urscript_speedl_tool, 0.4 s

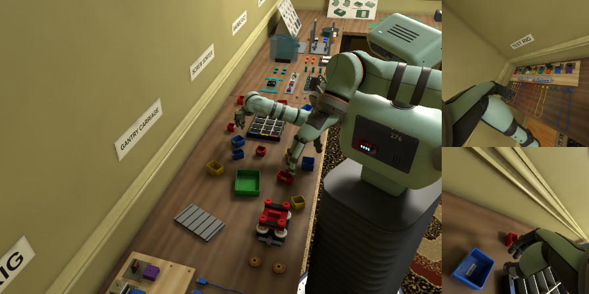R 54 903 1392, 1 100 1, -47 -1 88, 15, tips 12 25 105, 20 53 105, 5 54 105. L 163 471 585, 1 100 0, 76 0 65, 81, tips 13 10 103, 18 -89 104, 3 -90 105. Base. Camera 985, -3 59 81, 100 4 0

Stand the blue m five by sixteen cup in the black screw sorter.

speedl(in_tool([0.079, -0.014, 0.040, 0.01, 0.01, -0.31]), a=5) # right
rq_move(206) # right
set_thumb([0.000, 0.000, 0.000]) # right
set_index([0.000, 0.000, 0.000]) # right
set_middle([0.000, 0.000, 0.000]) # right
speedl(in_tool([0.000, -0.001, 0.000, 0.00, 0.00, 0.00]), a=5) # left
rq_move(0) # left
set_thumb([0.000, 0.000, 0.000]) # left
set_index([0.000, 0.000, 0.000]) # left
set_middle([0.000, 0.000, 0.000]) # left
set_base([0.000, 0.000, 0.000])
